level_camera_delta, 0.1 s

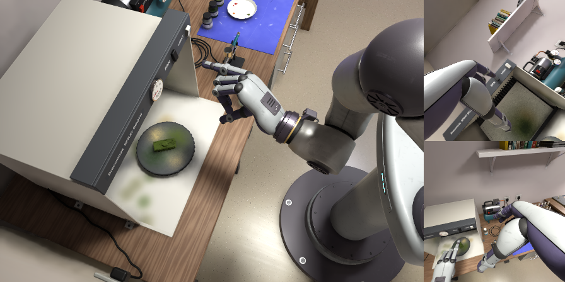R 134 330 538, -41 82 -40, -62 8 78, 106, tips 16 -12 136, 28 115 137, 5 116 138, -18 116 134. L -20 579 381, -82 48 31, 30 83 -48, 72, tips 16 13 135, 28 -115 137, 5 -36 98, -11 -30 88. Camera 833, -4 90 43, 100 5 0

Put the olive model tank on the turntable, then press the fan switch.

R500500500 L511503496499500497499t500500500i500500500m500500500r500500500
